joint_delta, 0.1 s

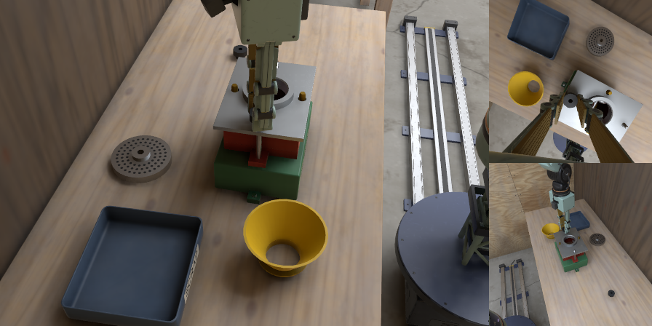R joints -31 34 110 0 36 -168, 640 364 1014, 0 0 -100, 33 -94 0, 34. Torso joints 164. Camera 543 1009 1555, 13 -69 -72, -98 -19 1

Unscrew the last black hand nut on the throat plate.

R500498499500503500510
